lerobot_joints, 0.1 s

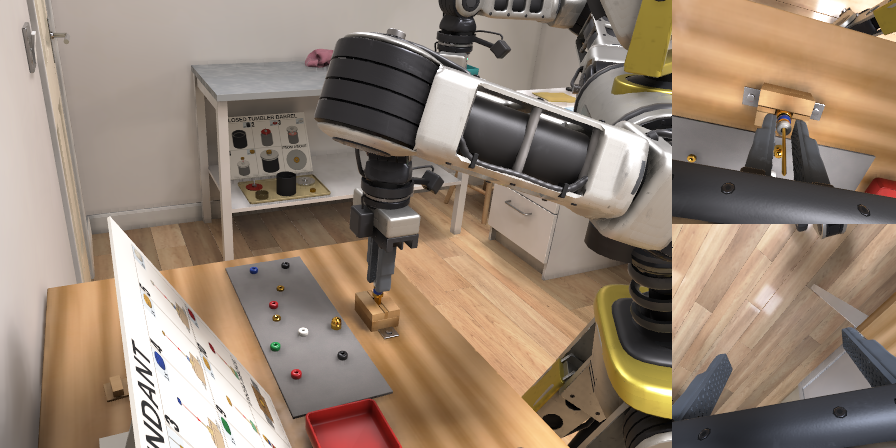R joints 1 107 14 124 113 -93 37, 308 -348 207, 0 0 -100, 0 100 0, 110. L joints 110 22 -116 117 99 -66 126, 347 55 69, 0 1 -100, -61 79 1, 17. Torso joints 410. Base. Camera 230 778 506, 22 -87 -44, -96 -26 4
{"right_j1.pos": 1.4, "right_j2.pos": 106.8, "right_j3.pos": 14.0, "right_j4.pos": 124.3, "right_j5.pos": 112.5, "right_j6.pos": -92.8, "right_j7.pos": 36.8, "right_grip.pos": 100, "left_j1.pos": 110.3, "left_j2.pos": 21.8, "left_j3.pos": -116.3, "left_j4.pos": 116.6, "left_j5.pos": 99.4, "left_j6.pos": -66.2, "left_j7.pos": 126.0, "left_grip.pos": 16, "t1.pos": 409.6, "forward.pos": 0.0, "left.pos": 0.0, "turn_left.pos": 0.0}

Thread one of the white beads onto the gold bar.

{"right_j1.pos": 1.4, "right_j2.pos": 106.8, "right_j3.pos": 14.0, "right_j4.pos": 124.4, "right_j5.pos": 112.5, "right_j6.pos": -92.8, "right_j7.pos": 36.8, "right_grip.pos": 100, "left_j1.pos": 110.3, "left_j2.pos": 21.8, "left_j3.pos": -116.3, "left_j4.pos": 116.6, "left_j5.pos": 99.4, "left_j6.pos": -66.2, "left_j7.pos": 126.1, "left_grip.pos": 24, "t1.pos": 409.6, "forward.pos": 0.0, "left.pos": 0.0, "turn_left.pos": 0.0}
